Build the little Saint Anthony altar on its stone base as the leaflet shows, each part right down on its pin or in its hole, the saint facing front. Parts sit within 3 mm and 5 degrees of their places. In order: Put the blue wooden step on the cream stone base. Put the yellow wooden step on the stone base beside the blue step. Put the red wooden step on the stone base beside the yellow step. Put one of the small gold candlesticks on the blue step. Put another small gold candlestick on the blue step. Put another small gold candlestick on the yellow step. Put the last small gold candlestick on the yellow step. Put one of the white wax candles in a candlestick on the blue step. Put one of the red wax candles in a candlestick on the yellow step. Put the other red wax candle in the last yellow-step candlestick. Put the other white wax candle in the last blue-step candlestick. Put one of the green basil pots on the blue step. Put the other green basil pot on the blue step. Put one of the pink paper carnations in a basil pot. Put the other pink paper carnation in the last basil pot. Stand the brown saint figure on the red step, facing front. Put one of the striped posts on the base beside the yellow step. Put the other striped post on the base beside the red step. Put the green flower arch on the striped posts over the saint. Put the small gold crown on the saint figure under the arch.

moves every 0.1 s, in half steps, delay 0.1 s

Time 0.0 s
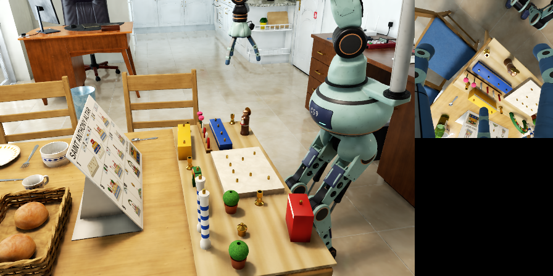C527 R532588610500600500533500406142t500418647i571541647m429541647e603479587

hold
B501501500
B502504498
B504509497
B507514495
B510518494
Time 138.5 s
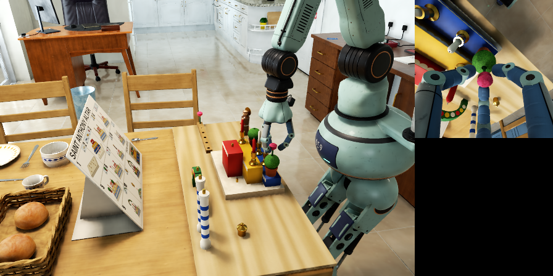C527 R545621473499600498532498405032t500476646i521511647m479512646e583482494

hold
hold
hold
hold
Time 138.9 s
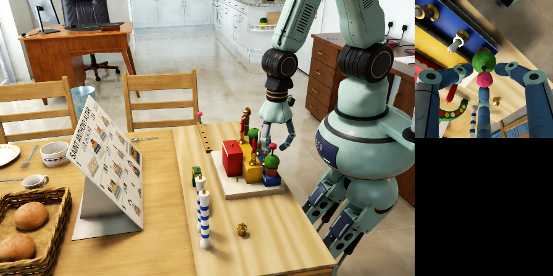C527 R545621473499600498532498405037t500474646i523513647m477513647e583482494

hold
hold
R500496500
R500476500
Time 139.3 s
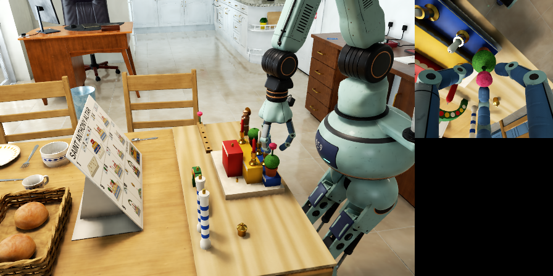C527 R545621473499600498532498405037t500474646i523513647m477514647e583482494

R499452501
R494434511
R487428524
R476442547
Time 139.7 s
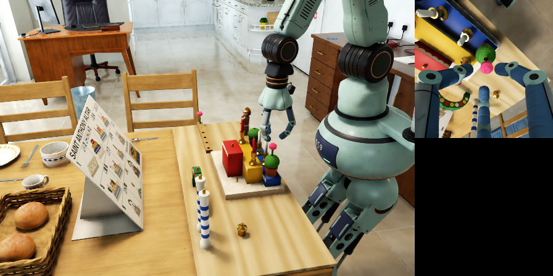C527 R544609475499600498532498405037t500474646i523513647m477514647e591478499

R466460568
R458482585
R455500593
R452514596
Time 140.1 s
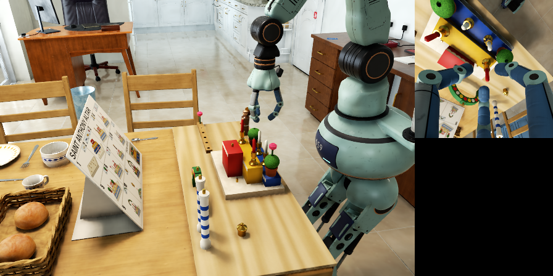C527 R536602491500600497532497405037t500474646i523513647m477514647e596476504

R452522596
R452524596504500501500
R452526596
R452526596
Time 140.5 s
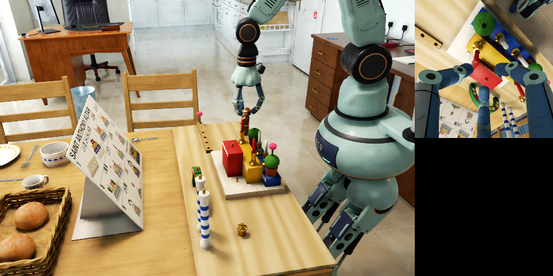C527 R526606512500600498532498405037t500474646i523513647m477514647e587479507

R452526596
R452526599
R453526598
R453526595
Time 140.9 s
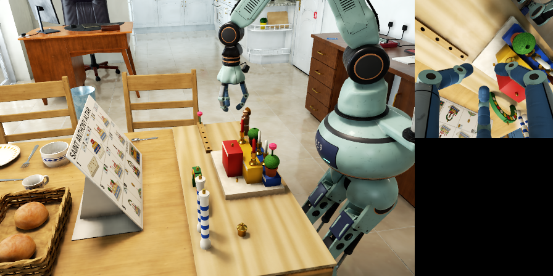C527 R516611533500600498532498405037t500474646i523513647m477514647e575485515

R453528595
R452528596
R453526595
R453526598504500501500
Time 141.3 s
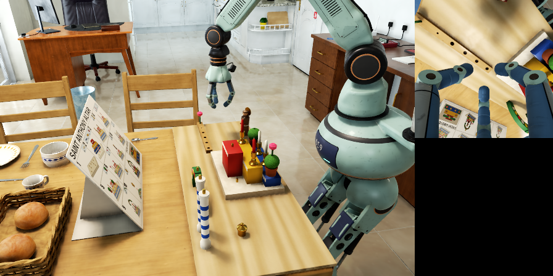C527 R506617554500600498532498405037t500474646i523513647m477514647e564493525

R453526598
R453526595
R452528593
R455536588
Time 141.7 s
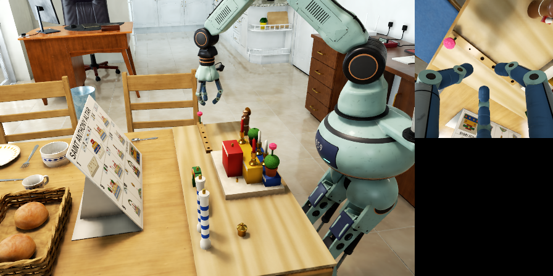C527 R496622576500600499532499405037t500474646i523513647m477514647e556505537

R462544578
R473546552
R486542528
R494526508
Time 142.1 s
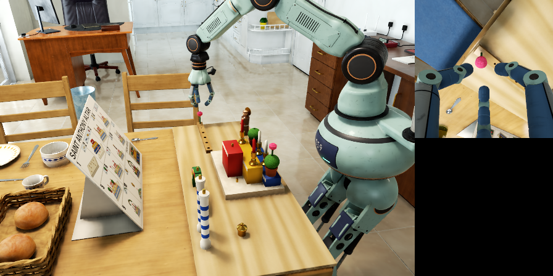C527 R489632590500600499532500405037t500474646i523513647m477514647e549519548

hold
hold
hold
R499524499
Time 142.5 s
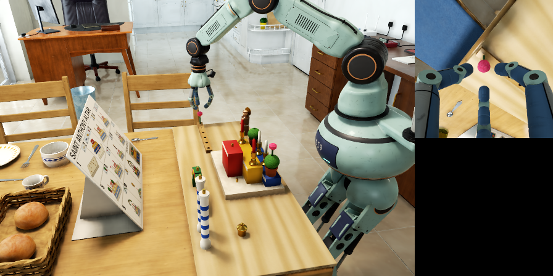C527 R489634591499600500532500405037t500474646i523513647m477514647e548522549

R499546496
R500548497
R500534500
R500516500
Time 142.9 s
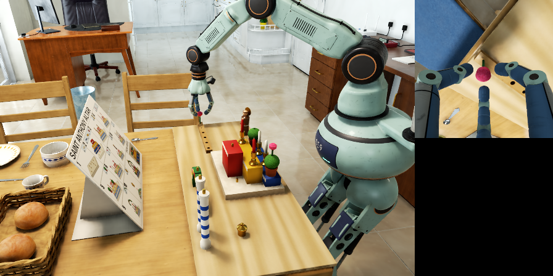C527 R489642590499600500532500405037t500474646i523513647m477514647e546526550

R500506500
hold
hold
Rt500504500i495497500m504497500
hold
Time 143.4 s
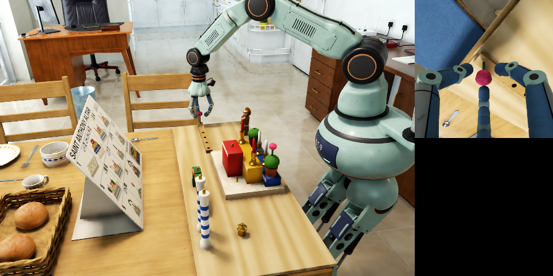C527 R489643590499600500532500405037t500474646i523513647m477514647e545527550

Rt500504500i495497500m504497500
Rt500504500i495497500m504498500
Rt500504500i495497500m504498500
Rt500504500i495497500m504498500
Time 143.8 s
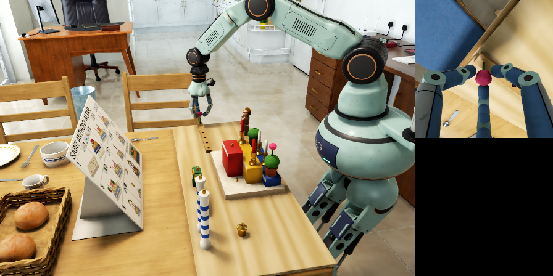C527 R489643590499600500532500405024t500480646i517509647m482510647e545527550

Rt500504500i495497500m504497500
Rt500501500i498499499m501499499
R500498500t500501499i496498498m503498498
R500486500
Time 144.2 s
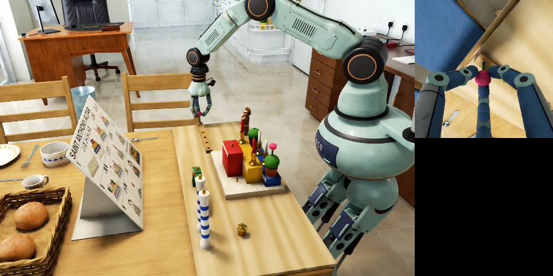C527 R489643590499600500532500405020t500481647i514508647m484509647e545527550

R500472500t500502499i497498498m503499499
R504460496
R508454489500498500500
R521448470500496500500
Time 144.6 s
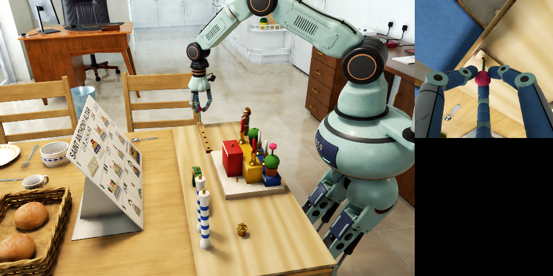C527 R489638590499600500532500405019t500481646i514508647m484509646e547524549

R535446450500494500500
R548454432499494499500
R555462422499494499500
R557466421
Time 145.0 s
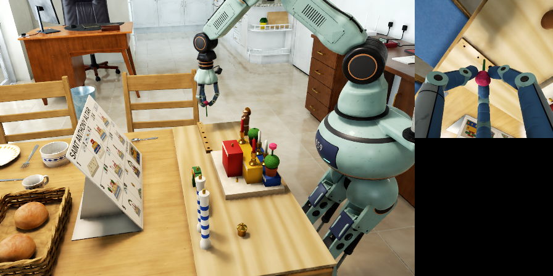C527 R496627580499600500535501406019t500482646i513508647m484509646e553510542

R558468422499496499500
R558470419499494499500
R557470421499494499500
R558468419499494499500
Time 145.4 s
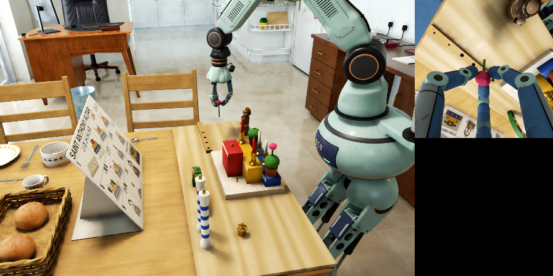C527 R510619560499600500539501408019t500482646i513508646m484509646e563496531

R557468421499494499500
R555470422499494499500
R557470421499494499500
R558468419499494499500
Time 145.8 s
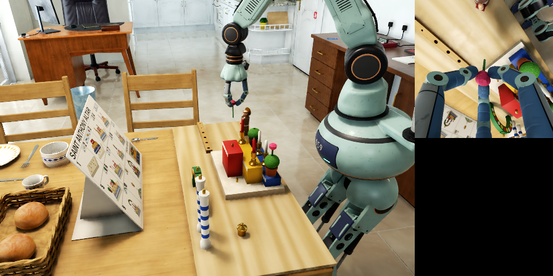C527 R521613545499600500543501410019t500482646i513508646m484509646e574485520

R557470421499496499500
R552474425499496499500
R548482432499494499500i499499499
R534496452
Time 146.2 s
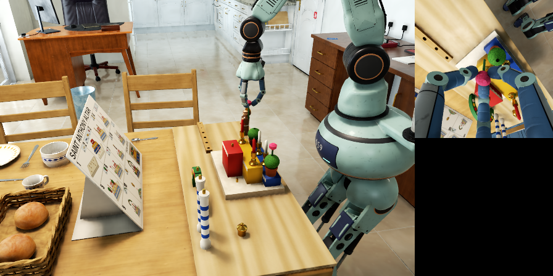C527 R533607527499600500546501411018t500482646i513508646m484509646e589478511

R520508472
R507508490
R500504497499500499500
hold
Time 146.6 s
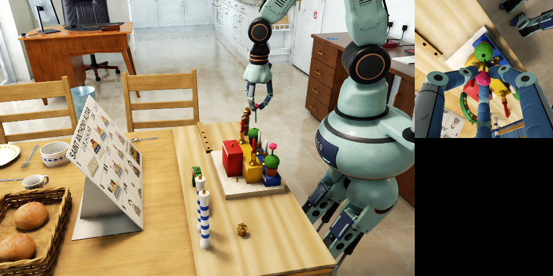C527 R538607520499600499548500412019t500482646i514508646m485509646e593477509

hold
R501514501500500506500
R501526501500500511500
R503528500500500508500
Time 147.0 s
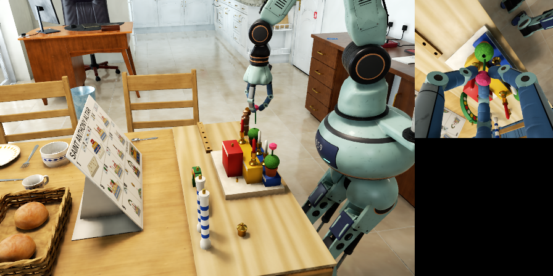C527 R538609520497600499548501412019t500482646i514508646m485509646e592477509

R503526500499500504500
R501524501
R499522501501500501500
R500522500
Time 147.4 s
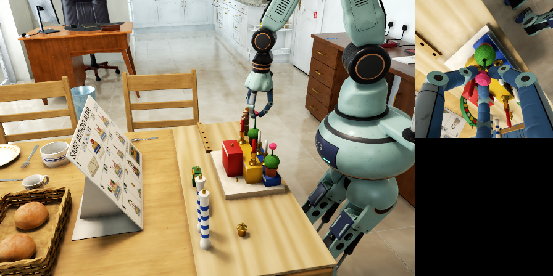C527 R538615520493600499548502412019t500482646i514508646m485509646e589478510

R501522499
R501522499
R500520500
R500512500
